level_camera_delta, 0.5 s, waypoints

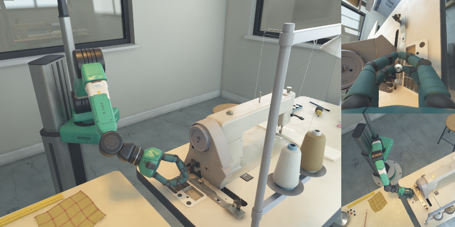R 32 542 686, 89 46 -4, -42 78 -47, 0, tips 18 -6 146, 18 7 146, -18 16 146, -18 -16 146. Camera 601, 0 42 91, 100 1 0

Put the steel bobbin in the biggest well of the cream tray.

R521505491460452523501t500503499i500496498m500495498r500505498
